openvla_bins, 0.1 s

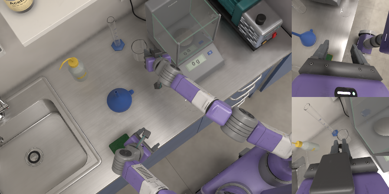R 12 -182 1558, -34 -47 81, 94 -23 26, 14. L 11 162 1466, 38 -25 89, 68 72 -9, 70. Camera 1647, -5 -29 -95

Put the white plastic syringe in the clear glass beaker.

124 122 129 136 130 124 0 128 128 128 128 128 128 191
